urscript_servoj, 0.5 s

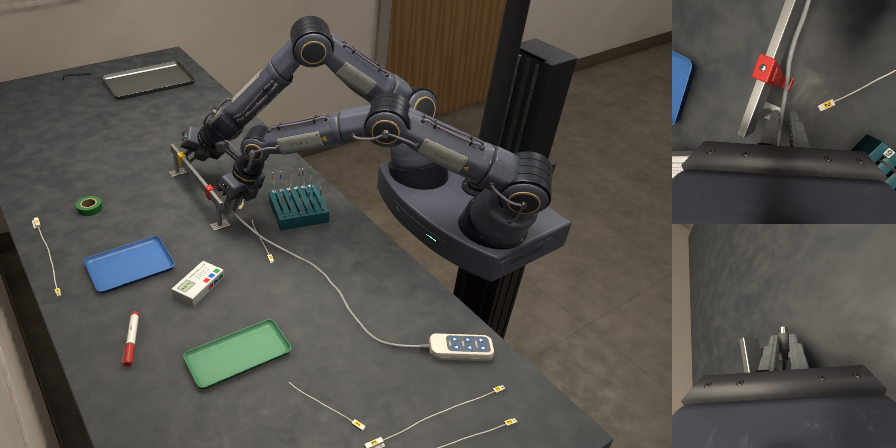R joints 2 50 -37 85 -71 21 -25, 561 -556 44, 30 -65 -70, -83 19 -53, 15. L joints -45 82 -9 41 -5 48 151, 563 -278 37, 26 -27 -93, -94 -30 -18, 14. Torso joints 525. Base. Camera 1055 897 990, -45 -64 -62, -83 55 3
servoj([0.0352, 0.8669, -0.6484, 1.4793, -1.2476, 0.3713, -0.4403]) # right
rq_move(221) # right
servoj([-0.7899, 1.4371, -0.1636, 0.7203, -0.0922, 0.8388, 2.6395]) # left
rq_move(223) # left
set_torso([0.525])
set_base([0.000, 0.000, 0.0000])

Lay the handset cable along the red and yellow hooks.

servoj([-0.1035, 0.7496, -0.7101, 1.6424, -1.2980, 0.4062, -0.3839]) # right
rq_move(189) # right
servoj([-0.8579, 1.1928, -0.1800, 0.9659, -0.0860, 0.8498, 2.6595]) # left
rq_move(189) # left
set_base([0.000, 0.000, 0.0002])
